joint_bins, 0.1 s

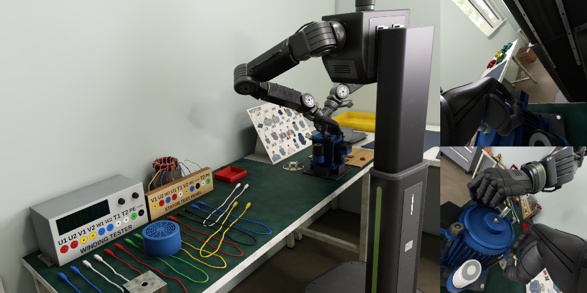R joints 55 55 -103 119 65 -24 -22, 315 -83 168, 1 11 -99, 8 99 11, 9, tips 14 24 91, 15 55 92, 5 36 62, -8 34 56, -18 32 50. L joints 66 27 -120 117 81 -31 -45, 202 -16 166, -6 -8 -99, 62 78 -11, 1, tips 18 -31 90, 15 -51 93, 5 -38 53, -8 -34 48, -18 -34 43. Torso joints 871. Base. Camera -779 1151 627, 81 -50 -29, -55 -83 -8

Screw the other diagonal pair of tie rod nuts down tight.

128 128 128 128 128 128 128 32 128 128 128 128 128 128 128 128 128 128 128 128 128 128 128 128 128 128 128 128 128 128 0 128 139 134 125 115 136 128 129 129 128 129 129 128 128 128 128 128 128 128
